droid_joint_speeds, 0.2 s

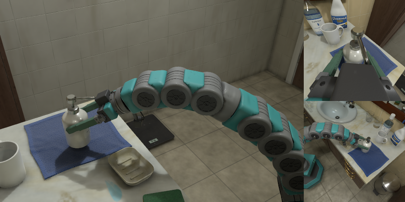R joints -3 7 -1 10 4 19 -1, 762 77 908, 86 9 -51, 11 -99 0, 68. Torso joints 109. Camera 399 689 1457, 19 -79 -58, -97 -24 0

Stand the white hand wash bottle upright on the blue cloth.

[0.09, 0.06, 0.04, -0.03, -0.07, -0.01, -0.02, 0.21, 0.000]
